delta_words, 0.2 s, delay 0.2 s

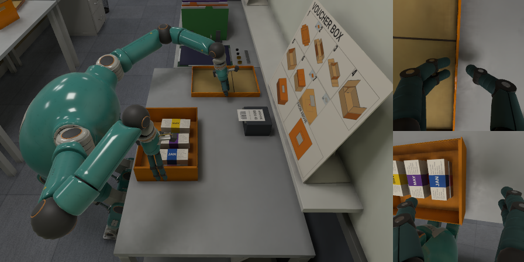R -125 701 563, 17 96 22, 4 22 -97, 126, tips 0 -79 143, 12 77 145, -12 77 145. L 142 829 1087, 24 97 0, -1 0 -100, 26, tips 0 21 144, 12 -21 146, -12 -22 146. Base. Camera 871, -1 72 70, 100 1 0

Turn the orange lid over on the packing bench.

Rt500500500i500500500m500500500 L down 17 tipaway 0 close 26t500479492i500517495m500518495 B500500500
